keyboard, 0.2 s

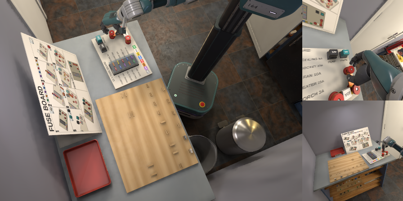R -113 988 676, 0 100 1, -97 0 24, 33, tips 14 23 124, 24 71 125, 7 72 125, -10 41 63, -22 40 56. Base. Camera 1045, 8 95 31, 100 -8 0

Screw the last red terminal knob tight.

> w1 q4 x1 ring 0 -1 1 little 0 -1 1
